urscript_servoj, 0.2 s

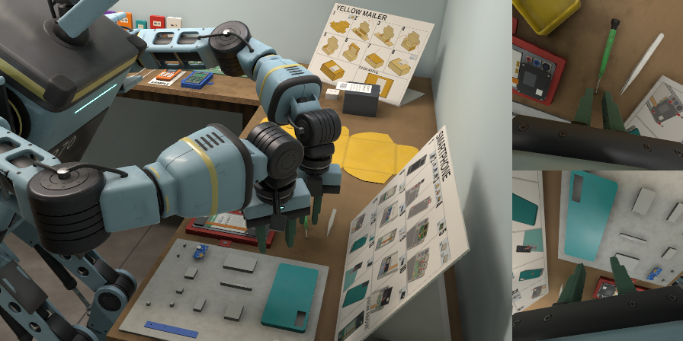R joints 123 34 -87 83 -83 84 -70, 596 -161 104, 3 21 -98, -87 -47 -13, 40. L joints 134 -1 -123 54 -59 71 149, 631 26 45, 1 -2 -100, 97 23 0, 16. Torso joints 346. Base. Camera 728 -940 676, -19 86 -48, 97 24 4
servoj([2.1412, 0.5998, -1.5208, 1.4517, -1.4443, 1.4612, -1.2251]) # right
rq_move(162) # right
servoj([2.3302, -0.0104, -2.1511, 0.9341, -1.0221, 1.2435, 2.5927]) # left
rq_move(218) # left
set_torso([0.346])
set_base([0.000, 0.000, 0.0000])

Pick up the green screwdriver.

servoj([2.1267, 0.6769, -1.4295, 1.5693, -1.3598, 1.4111, -1.4721]) # right
rq_move(163) # right
servoj([2.3098, -0.0069, -2.1587, 0.9404, -1.0344, 1.2213, 2.5882]) # left
set_base([0.000, 0.000, 0.0001])
